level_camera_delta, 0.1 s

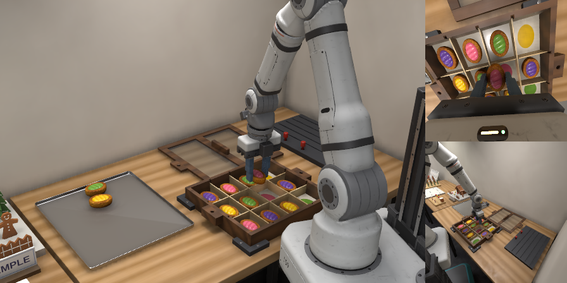R 132 788 1329, 0 100 0, 88 0 48, 39. Base. Camera 869, 1 46 89, 100 -1 0

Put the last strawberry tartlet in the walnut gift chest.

R527506496500486500499 B500500500
